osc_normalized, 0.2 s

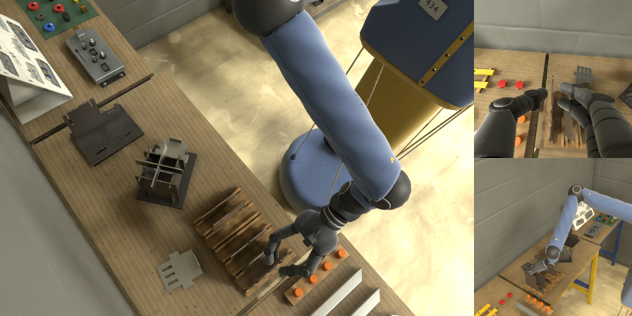R 806 104 225, 70 -8 -71, -11 -99 0, 19, tips 0 -21 176, 15 20 178, -15 20 178. Base. Camera 1037 78 1187, -34 -24 -91, -70 71 8

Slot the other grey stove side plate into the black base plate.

[0.003, 0.019, -0.123, -0.001, -0.005, -0.001, 0.76, 0.000, 0.000, 0.000, 0.000, 0.000, 0.000, 0.000, 0.000, 0.000, 0.000, 0.000, 0.000]
